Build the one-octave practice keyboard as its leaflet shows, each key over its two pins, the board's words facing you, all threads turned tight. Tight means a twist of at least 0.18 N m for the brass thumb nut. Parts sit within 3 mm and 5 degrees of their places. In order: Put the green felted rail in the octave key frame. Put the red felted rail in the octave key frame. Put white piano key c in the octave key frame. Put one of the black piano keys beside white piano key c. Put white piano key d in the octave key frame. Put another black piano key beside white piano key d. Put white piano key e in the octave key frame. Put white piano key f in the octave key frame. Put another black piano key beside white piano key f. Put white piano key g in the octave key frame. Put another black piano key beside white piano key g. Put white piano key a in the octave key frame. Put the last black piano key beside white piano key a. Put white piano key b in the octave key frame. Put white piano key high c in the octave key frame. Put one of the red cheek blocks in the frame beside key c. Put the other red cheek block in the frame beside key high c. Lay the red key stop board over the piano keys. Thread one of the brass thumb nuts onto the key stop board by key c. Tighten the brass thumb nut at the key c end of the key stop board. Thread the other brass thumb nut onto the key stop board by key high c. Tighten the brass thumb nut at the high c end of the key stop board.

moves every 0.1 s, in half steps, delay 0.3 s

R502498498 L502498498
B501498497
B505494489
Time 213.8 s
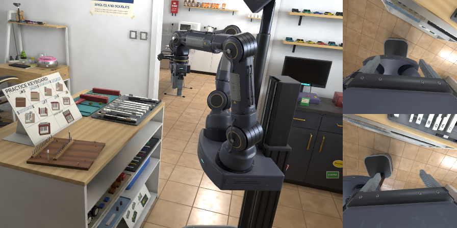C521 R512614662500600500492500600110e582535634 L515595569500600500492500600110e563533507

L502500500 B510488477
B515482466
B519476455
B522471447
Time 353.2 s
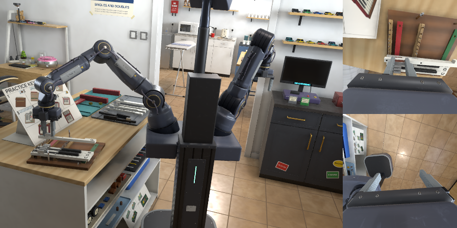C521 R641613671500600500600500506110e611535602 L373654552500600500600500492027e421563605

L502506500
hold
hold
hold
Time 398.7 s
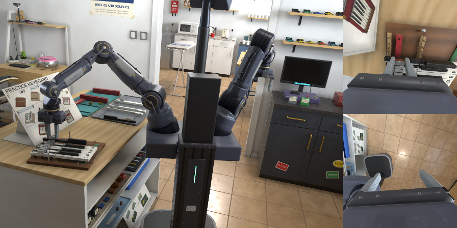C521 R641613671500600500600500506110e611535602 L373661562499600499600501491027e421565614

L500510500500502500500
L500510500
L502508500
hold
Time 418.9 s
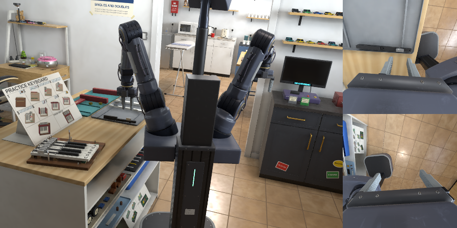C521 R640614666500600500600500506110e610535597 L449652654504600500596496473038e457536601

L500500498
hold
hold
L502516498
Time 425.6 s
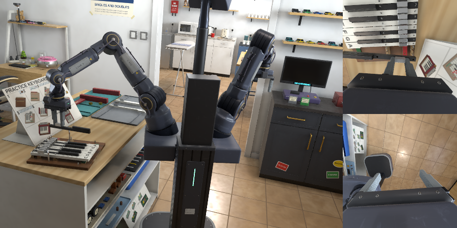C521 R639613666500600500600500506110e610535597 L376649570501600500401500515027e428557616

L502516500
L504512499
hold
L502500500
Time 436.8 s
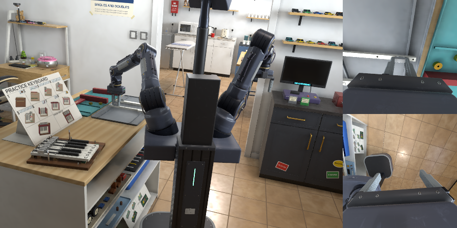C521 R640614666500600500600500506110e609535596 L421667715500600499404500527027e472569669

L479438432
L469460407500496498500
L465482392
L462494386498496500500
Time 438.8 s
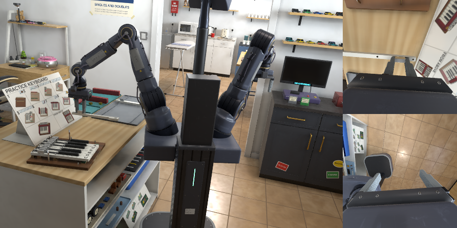C521 R640614666500600500600500506110e610535597 L388648614500600500401500514027e449543622

L463500390498496500500
L468504403500496500500
L474506415500496500500
L481516438
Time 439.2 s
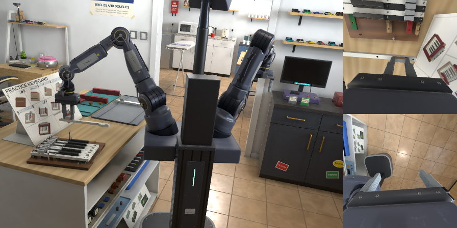C521 R640613666500600500600500506110e610535597 L380648590500600500401500512027e437550620

L489526463
L496526482
L501522496
L502518500500498500500
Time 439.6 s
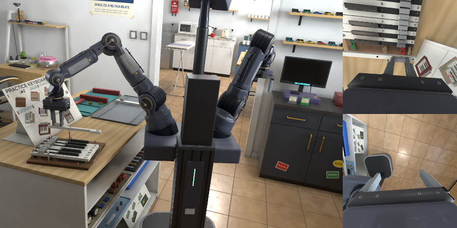C521 R639613666500600500600500506110e610535597 L374652573500600500400500510027e428557617

L502512500
hold
L502500500
hold
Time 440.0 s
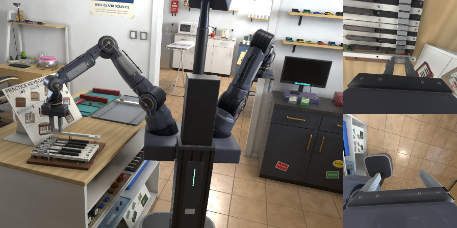C521 R639613666500600500600500506110e610535597 L374656572500600500400500509027e426559617

hold
hold
hold
L502498500
hold
L502498500
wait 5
L502502500
L502506500498500500500
L502508500496500501500
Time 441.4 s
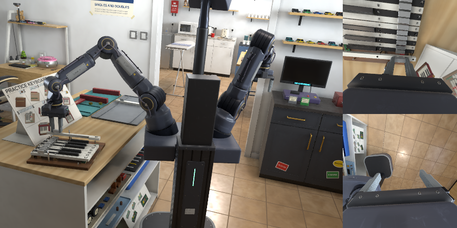C521 R639613666500600500600500506110e610535597 L374657573500600500400500509027e426559617

L502508500496500501500
L502510500
L502510500
L502510500
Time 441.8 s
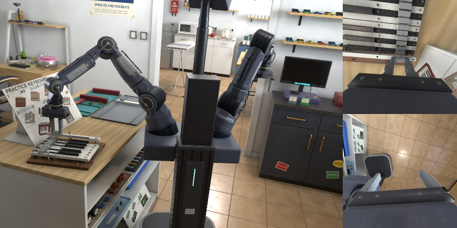C521 R639613666500600500600500506110e610535597 L375659573500600498400500509027e425560618

L502510500
L502510500
L500510500500502500500
L500510500
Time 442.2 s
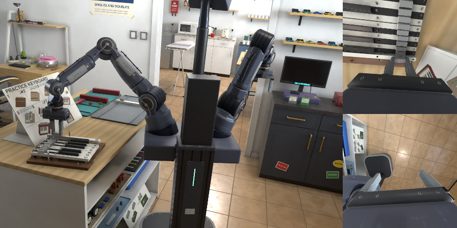C521 R639613666500600500600500506110e610535597 L375661573500600498400500509027e424561618

L502510500
L502510498
L502508498
L502504500
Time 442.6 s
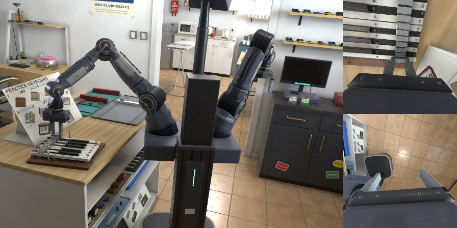C521 R639613666500600500600500506110e610535597 L375664573500600498400500510027e423562618

L502498500
hold
hold
hold
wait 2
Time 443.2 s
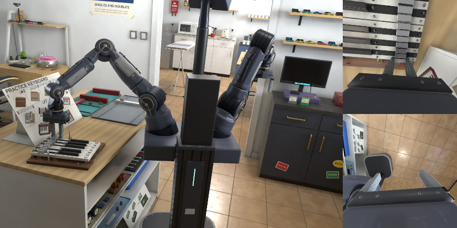C521 R639613666500600500600500506110e610535597 L375665573500600498400500510027e423563618

hold
L500498500500500500510
L500498500500500500508
hold
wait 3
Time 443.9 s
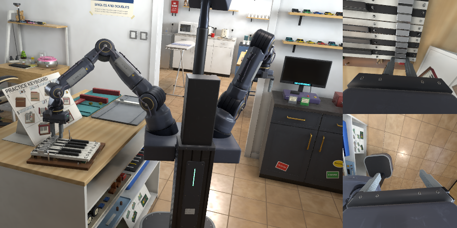C521 R639613666500600500600500506110e610535597 L374665573500600498400500510037e423563618

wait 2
L502482500
L503464504
L511448521500502500500
L518442546
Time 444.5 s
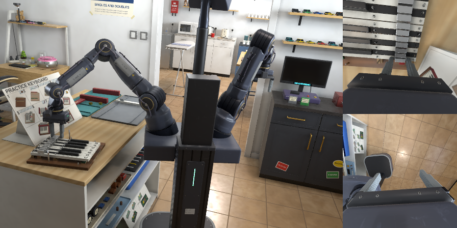C521 R639613666500600500600500506110e610535597 L374663573500600498400500510035e424562618

L531456576500504500500
L540478601
L546492611500504500500
L546498613502506498500
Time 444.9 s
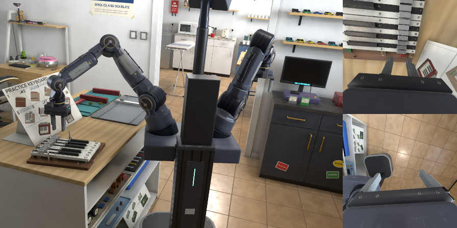C521 R639613666500600500600500506110e610535596 L377653580499600498401500511035e434552620

L548500616502506498500
L546500613502504500503
L546498613502506500500
L546498613e541492531
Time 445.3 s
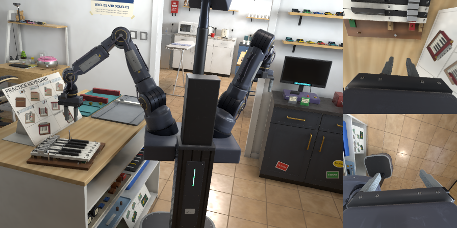C521 R640614666500600500600500506110e609535597 L386652604500600498401500515035e447544623

L546500617500506500500e540498539
L546500615500506500500e536500539
L546498617502506500500e536504541
L546498615502504500500
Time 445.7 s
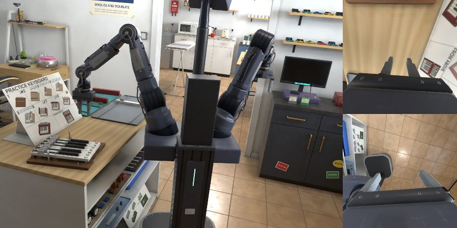C521 R640614666500600500600500506110e609535597 L396652629500600499402500518038e456542628

L546500615502506500500
L546500615502506498500
L543500605502504498500
L538498596502504500500
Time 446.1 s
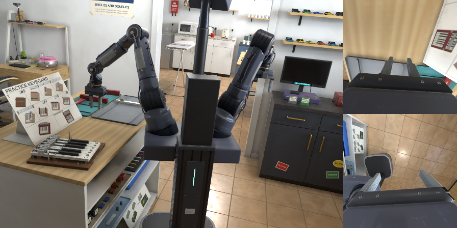C521 R640614666500600500600500506110e609535597 L406652655499600499402500522038e464544639

L531498580502504500500
L527498565502504500500
L518500546
L512500531
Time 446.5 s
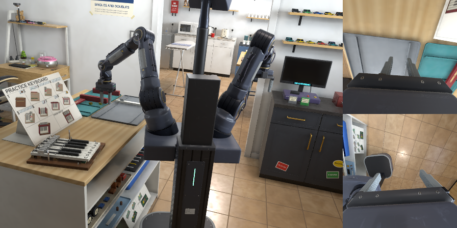C521 R640614666500600500600500506110e609535596 L415652679500600499403500526038e470548648

L506500513
L502498502
hold
hold
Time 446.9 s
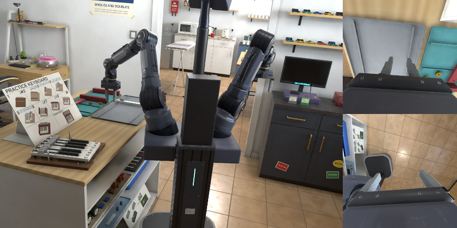C521 R640614666500600500600500506110e609535596 L418652687500600499404500527038e472550651

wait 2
L498498498
hold
L497500496
hold
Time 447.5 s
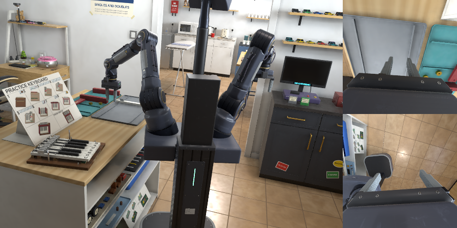C521 R640614666500600500600500506110e609535596 L418652687500600500404500527038e472550651

hold
hold
B503499500
B512497500
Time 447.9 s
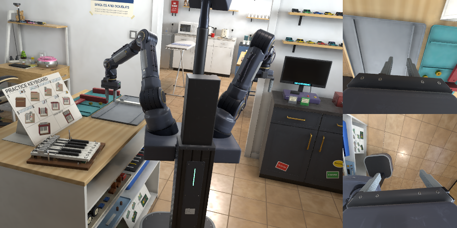C521 R640614666500600500600500506110e609535596 L418652687500600500404500527038e472550651

B526494500
B539492500
B549489499
L501500504 B555487499
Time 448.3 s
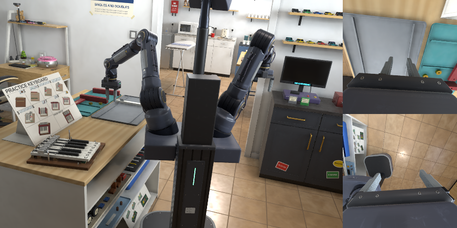C521 R640613670500600500600500506110e610535602 L418652691500600500404500527038e473550657

B560486500
B559487500
B557487499
B550489499
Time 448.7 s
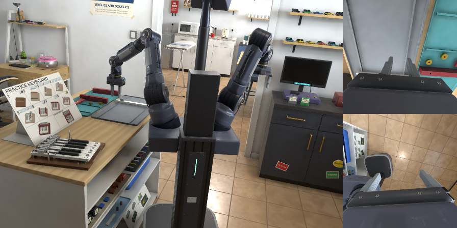C521 R645614695500600500600500505110e615535625 L423652716500600500404500527038e477550680

B544490500
B532493500
B518496500
hold
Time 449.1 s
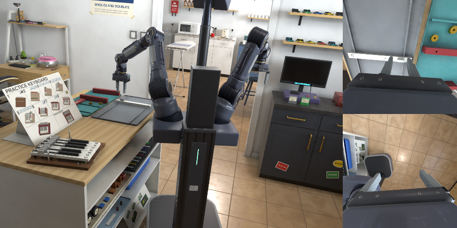C521 R649614717500600500600500505110e618535648 L427652739500600500404500527038e481550703

L499498494
hold
hold
R500500502 L498516502
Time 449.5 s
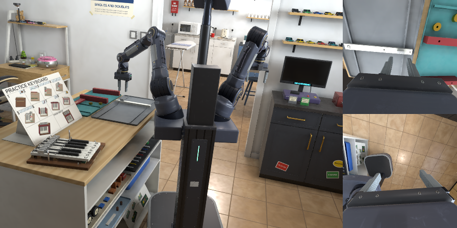C521 R649613721500600500600500505110e619535652 L427652743500600500404500527038e482549707

L494530499500498500500
L495532497
L498528498
L500522498
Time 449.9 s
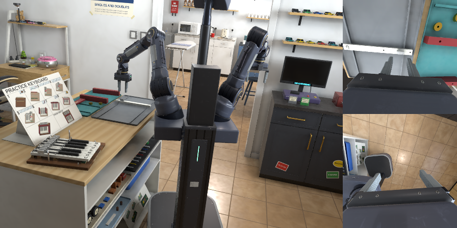C521 R649614722500600500600500505110e619535652 L427655743500600500404500526038e481551709

L500514498
L500506498
hold
hold
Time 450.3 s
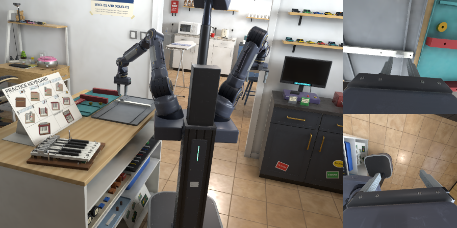C521 R649613722500600500600500505110e619535652 L427661743500600500404500526038e479553712

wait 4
L502510498
L501522496498502498500
L499528496
L498526498
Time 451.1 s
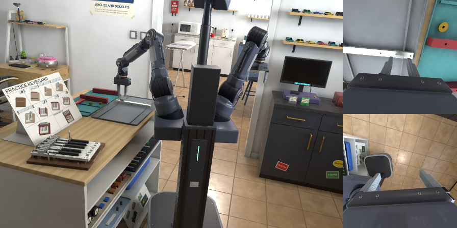C521 R649613721500600500600500505110e619535652 L427662743500600500404500526038e479554712

L500522498
L502518498
L500510498
hold
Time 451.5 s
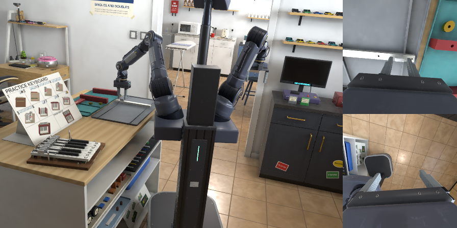C521 R649613722500600500600500505110e619535652 L427667743501600499404501527038e478557715

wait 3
L502498498500500500462
hold
L500500498
hold
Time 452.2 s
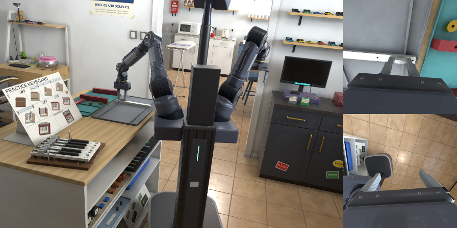C521 R649613722500600500600500505110e619535652 L427669743501600499404501527038e477558715

hold
hold
hold
hold
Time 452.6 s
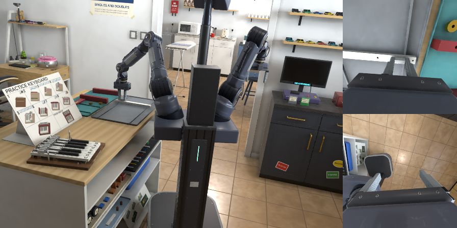C521 R649613722500600500600500505110e619535652 L427669743501600498404501527027e477558715

L500480498
L500460498
L499434494
L496418484
L485424452500498500500
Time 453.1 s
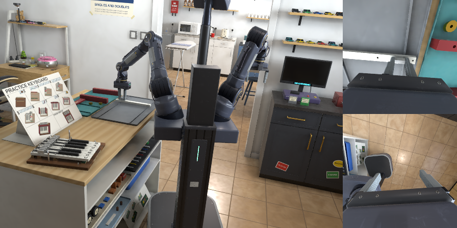C521 R649613722500600500600500505110e619535652 L427665743501600499404501527027e478556714

L477444420500496500500
L470468397
L464486386498496498500
L461496380
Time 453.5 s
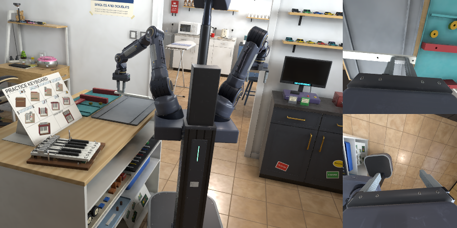C521 R649614721500600500600500505110e619535652 L423649731500600499403500526027e479546702

L463500382500496500500
L463500378500496500500
L463498378500496500500
L461498378500496500500
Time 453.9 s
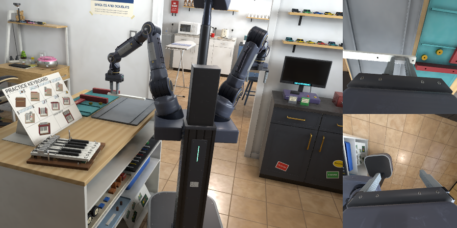C521 R649613722500600500600500505110e619535652 L415648705501600499403501523027e473541688

L461498378500494500500
L463498382
L463498380498496500500
L463498380498496500500
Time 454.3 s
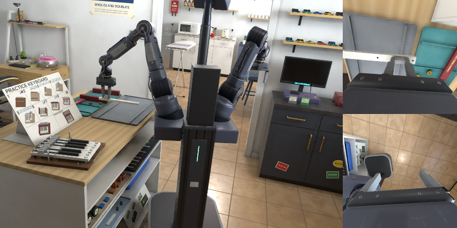C521 R649613721500600500600500505110e619535652 L408648682501600500402501520027e467539676

L461498382500496502500
L461500382500496502500
L463500380500496500500
L463500382500496500500
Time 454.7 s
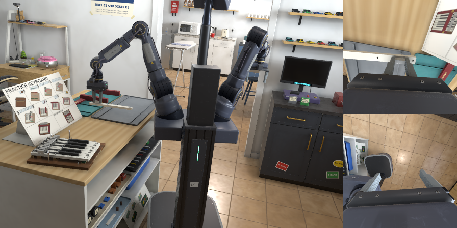C521 R649613721500600500600500505110e619535652 L399648653500600500401500517027e460541673

L463498380500496500500
L463498378498496500500
L463498376498496500500
L463498378500494502500
